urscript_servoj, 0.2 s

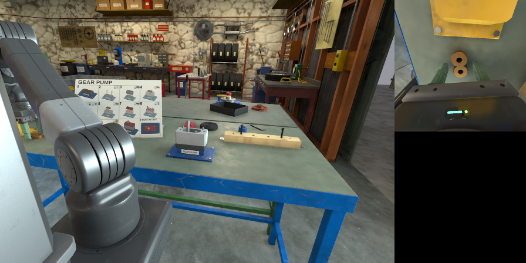R joints -64 66 40 0 74 147, 430 605 21, 0 0 -100, 99 12 0, 60. Torso joints 449. Base. Camera -264 -262 367, 92 15 -36, 17 -98 2
servoj([-1.1144, 1.1455, 0.7019, -0.0041, 1.2922, 2.5628])
rq_move(116)
set_torso([0.449])
set_base([0.000, 0.000, 0.0000])

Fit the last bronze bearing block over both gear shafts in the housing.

rq_move(200)
